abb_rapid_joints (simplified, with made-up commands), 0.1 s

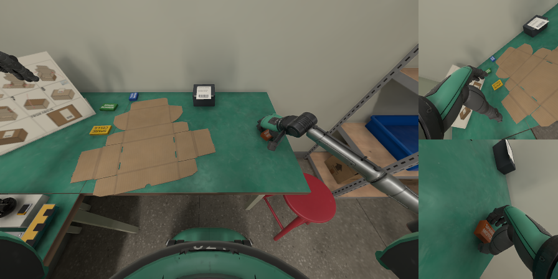R joints 28 53 -37 105 33 -53 -4, 543 -270 817, 24 -32 -92, 80 60 0, 60, tips 15 9 125, 21 85 125, 4 84 125, -12 85 122, -28 87 109. L joints 16 65 35 117 72 -104 11, 401 442 1132, 0 0 -100, -100 0 0, 96, tips 15 12 123, 21 -106 124, 4 -106 125, -13 -107 122, -28 -104 102. Torso joints 262. Base. Head 0 46. Camera 125 0 1308, 62 0 -79, 0 -100 0
T_ROB_R: MoveAbsJ [28.2,52.8,-36.5,105.3,33.4,-52.9,-3.6], v10, fine, tool0;
T_ROB_R: g_MoveTo 60.3;
T_ROB_R: Set_thumb [14.8,9.0,124.6];
T_ROB_R: Set_index [21.0,84.6,125.1];
T_ROB_R: Set_middle [4.4,84.1,125.1];
T_ROB_R: Set_ring [-12.1,85.2,121.9];
T_ROB_R: Set_little [-28.0,87.4,109.1];
T_ROB_L: MoveAbsJ [15.5,65.2,34.7,116.6,72.2,-103.6,11.5], v10, fine, tool0;
T_ROB_L: g_MoveTo 96.0;
T_ROB_L: Set_thumb [15.1,12.0,123.1];
T_ROB_L: Set_index [21.1,-105.7,124.2];
T_ROB_L: Set_middle [4.0,-106.2,125.3];
T_ROB_L: Set_ring [-12.6,-106.9,121.5];
T_ROB_L: Set_little [-28.1,-104.4,102.2];
Set_torso [261.8];
Set_base [0.0,0.0,0.0];
Set_head [0.0,45.9];

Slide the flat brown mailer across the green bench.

T_ROB_R: MoveAbsJ [30.6,53.0,-35.8,107.6,35.0,-56.9,-3.5], v150, fine, tool0;
T_ROB_R: g_MoveTo 79.6;
T_ROB_R: Set_thumb [14.8,-3.0,124.7];
T_ROB_R: Set_index [21.0,95.6,125.1];
T_ROB_R: Set_middle [4.4,96.1,125.1];
T_ROB_R: Set_ring [-12.1,96.2,121.9];
T_ROB_R: Set_little [-28.0,96.4,106.1];
T_ROB_L: MoveAbsJ [11.8,61.7,34.6,117.5,67.5,-102.0,11.2], v200, fine, tool0;
T_ROB_L: Set_thumb [15.1,5.0,125.1];
T_ROB_L: Set_index [21.1,-101.7,125.2];
T_ROB_L: Set_middle [3.9,-104.2,125.3];
T_ROB_L: Set_ring [-12.6,-101.9,121.5];
T_ROB_L: Set_little [-28.1,-101.4,104.2];
Set_base [-0.1,0.1,0.0];
